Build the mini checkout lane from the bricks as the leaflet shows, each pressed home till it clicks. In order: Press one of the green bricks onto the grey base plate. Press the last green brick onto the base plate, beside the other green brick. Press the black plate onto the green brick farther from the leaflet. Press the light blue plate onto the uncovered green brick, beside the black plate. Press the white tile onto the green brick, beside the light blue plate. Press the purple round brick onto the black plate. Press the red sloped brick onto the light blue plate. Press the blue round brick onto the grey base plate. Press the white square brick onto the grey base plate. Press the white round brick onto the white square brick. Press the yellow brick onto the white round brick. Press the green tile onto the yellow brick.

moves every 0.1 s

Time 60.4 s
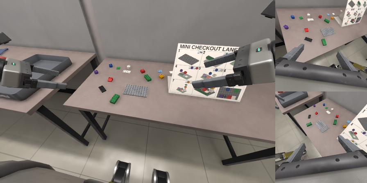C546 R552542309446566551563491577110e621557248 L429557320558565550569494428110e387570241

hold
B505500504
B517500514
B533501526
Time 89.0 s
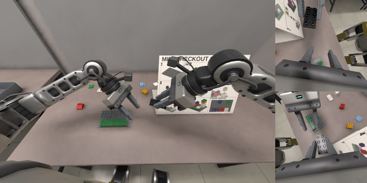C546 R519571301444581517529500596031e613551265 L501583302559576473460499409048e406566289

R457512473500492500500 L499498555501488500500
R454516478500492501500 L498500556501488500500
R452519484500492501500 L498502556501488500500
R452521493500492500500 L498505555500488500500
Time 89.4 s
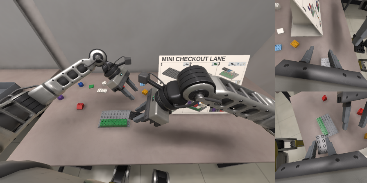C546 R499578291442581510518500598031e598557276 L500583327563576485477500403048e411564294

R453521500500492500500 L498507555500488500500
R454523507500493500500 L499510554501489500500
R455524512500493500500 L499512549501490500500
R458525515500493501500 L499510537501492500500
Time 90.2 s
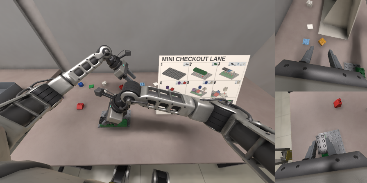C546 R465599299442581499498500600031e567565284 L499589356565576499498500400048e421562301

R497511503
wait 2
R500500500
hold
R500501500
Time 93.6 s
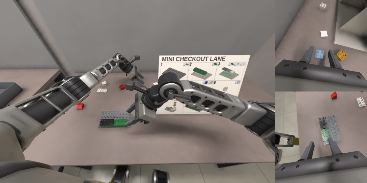C546 R496587295441581499498500600048e593560278 L514603376570572503505500400048e446561308

R553497492
R553500492
R551503493
R545505494
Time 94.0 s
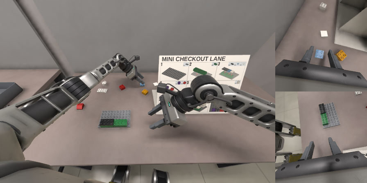C546 R518588292441581499498500600048e612557262 L513603376569572504505500400048e446561308

R533505495
R520505497
R509503499
hold
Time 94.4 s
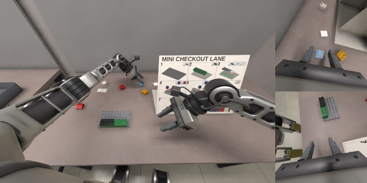C546 R526589290441581499498500600048e619555253 L513603376569572504505500400048e446561308

hold
L500504500
L500508500
L500513500
L500516500
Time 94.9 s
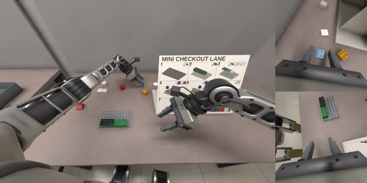C546 R526589290441581498498500600048e619555254 L513607376569572504505500400048e447561308

L500513500
L500508500
L500504500
hold
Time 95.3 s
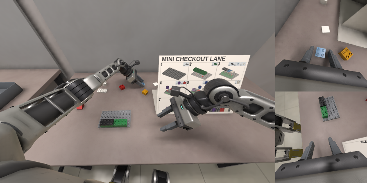C546 R526589291441581498498500600048e619555254 L513611375570572504505500400048e448562307

hold
L500500500500500500460
L500500500500500500460
L500499500500500500466
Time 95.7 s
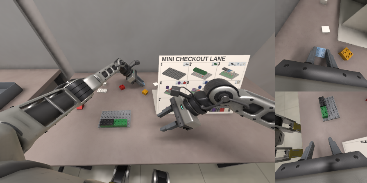C546 R526589291441581498498500600048e619555254 L513611375570572504505500400031e448562307

hold
L500499500
L500495500
L499489497
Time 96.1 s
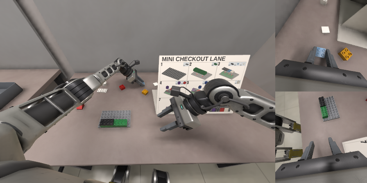C546 R526589290441581498498500600048e619555254 L514610375570572504505500400030e448562307

L495481489
L490477478
L484479466
L481482457499501500500e454514479
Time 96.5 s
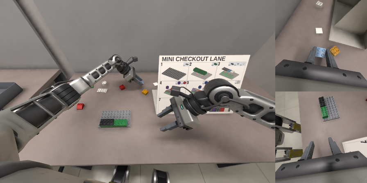C546 R526589290441581498498500600048e619555254 L509601366569572504506501400030e432566303

L480485452
L480488451
L479491450500502499500
L479492450
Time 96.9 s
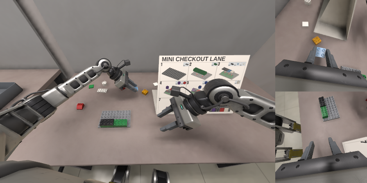C546 R526589290441581498498500600048e619555254 L500596345569572504505501400030e413569292

L479494451
L479496451499501500500
L478498450
L478500450
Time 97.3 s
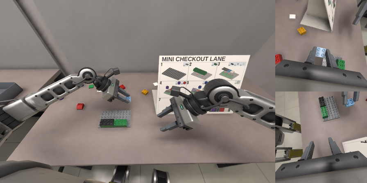C546 R526589290441581498498501600048e619555254 L490594323569572503504500400030e396565278

L479503452500502500500
L480507454
L484512462
L489515473
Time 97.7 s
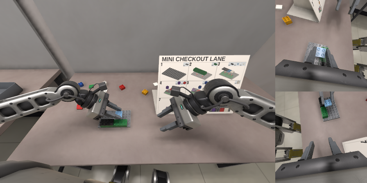C546 R526589291441581498498500600048e619555254 L482597303569572502502501400030e382553264

L494514486
L497511495
L499506499
hold
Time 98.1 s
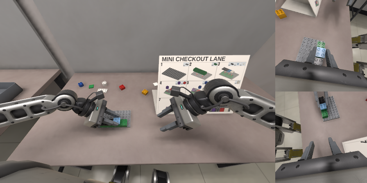C546 R526589290441581498498500600048e619555254 L480601299569572502502500400030e381551262

hold
L500502501
L499505501
L499505501
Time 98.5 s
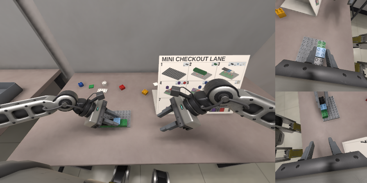C546 R526589290441581498498500600048e619555254 L480603300569572502502500400030e381551262

L500504500
L500502500
L499501500
L499501500
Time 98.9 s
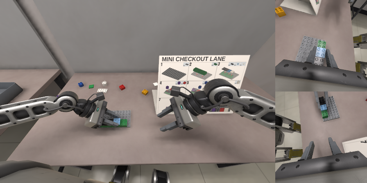C546 R526589290441581498498500600048e619555254 L480604300569572502502500400030e381551262

L499503500
L500505500499500500500
L500507499
L500510498499500502500
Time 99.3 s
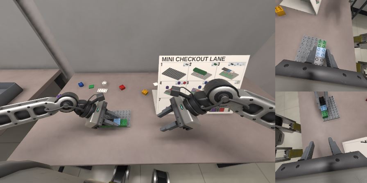C546 R526589291441581499498500600048e619555254 L480605300569572502502500400031e381552262

L499511498
L499510498
hold
L499510498
hold
L499509498
L499505499499500501500
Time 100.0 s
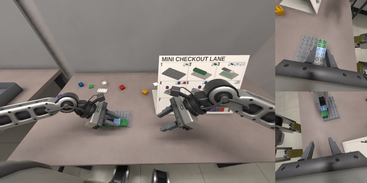C546 R526589291441581499498500600048e619555254 L480605300570572502502500400031e381552262

L500501500499500500517
L500500500
hold
hold
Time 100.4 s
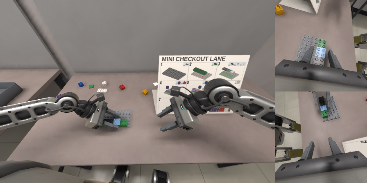C546 R526589291441581498498500600048e619555254 L480605300570572501502499400048e381552262

L500499500
L500495500
L500490501
L501483507
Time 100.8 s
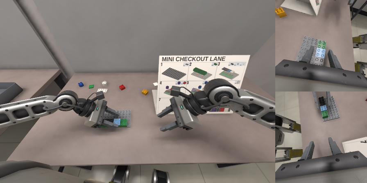C546 R526589291441581499498500600048e619555254 L480601301569572501502500400048e381551262

L503478515500499500500
L506479527501498500500
L509483538500496499500
L512488546500495499500
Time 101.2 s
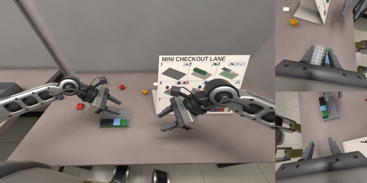C546 R526589290441581498498500600048e619555254 L484593317570571505507500400048e388559271

L515492551500495499500
L518495552500495499500
L520497550501495499500
L523498548501494499500
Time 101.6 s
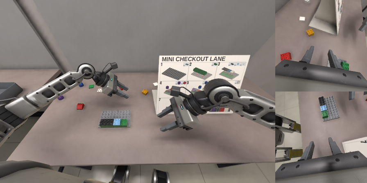C546 R526589290441581499498500600048e619555254 L491591336571570510514500401048e399566281

L527500547501494499500
L531502545501494499500
L534503542501494499500
L538504538501494499500
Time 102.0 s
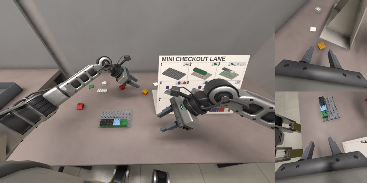C546 R526589290441581499498500600048e619555254 L506592355571569516522500402048e416569294

L541506535501494499500
L543507532501494499500
L544509530501494499500
L543512527501495499500
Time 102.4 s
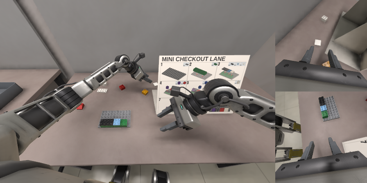C546 R526589290441581499498500600048e619555254 L525595369570568521529499404048e437568303

L540514523501495499500
L532516518501496499500
L522517512501497499500
L511515507
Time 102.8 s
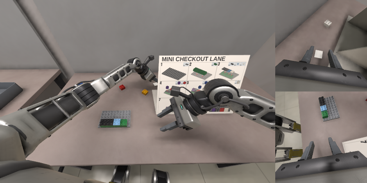C546 R526589290441581498498500600048e619555254 L538601376570567524534499406048e454565305

L503511503
L500505501
L500502500500499500500
hold
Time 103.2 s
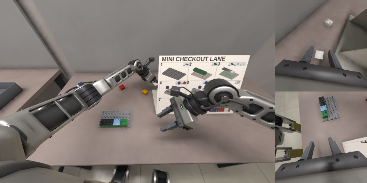C546 R526589290441581498498500600048e619555254 L538603376570567525535500406048e456566305

hold
L499504500
L500509500
L500514500
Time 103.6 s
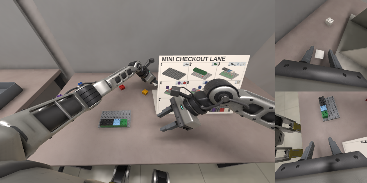C546 R526589290441581498498500600048e619555254 L538606376570567526535500406048e456566305

L500516500
L499513500
L500508500
hold
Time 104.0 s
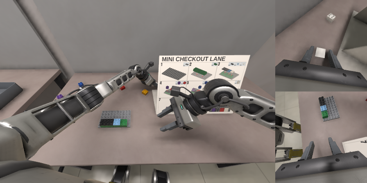C546 R526589290441581498498500600048e619555254 L538611376570567526535500406048e458567304

L500501500
L500500500500500500460
L500500500500500500460
L500500500500500500460
